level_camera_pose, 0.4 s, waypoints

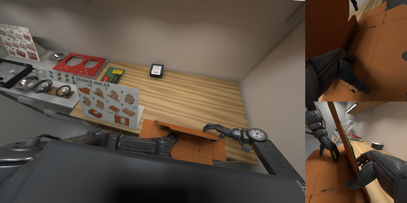R 330 613 150, -55 82 -15, -58 -25 77, 55, tips 13 5 104, 18 72 105, 3 73 105, -11 73 102, -23 75 92. L 120 689 118, -4 100 -2, -78 -4 -62, 81, tips 13 11 103, 18 -90 104, 4 -91 105, -11 -90 102, -24 -88 85. Base. Head 8 58. Camera 1566, 0 85 53, 100 0 0
R583653288445582485442475577055t500500500i500500500m500500500r500500500l500500500 L530672279496600498422496438081t500500500i500500500m500500500r500500500l500500500 B500500500 E500500

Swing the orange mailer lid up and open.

R587638300414546480480504598054i499500501r500500501 L530675279493600495421491439081i500499500m506495500
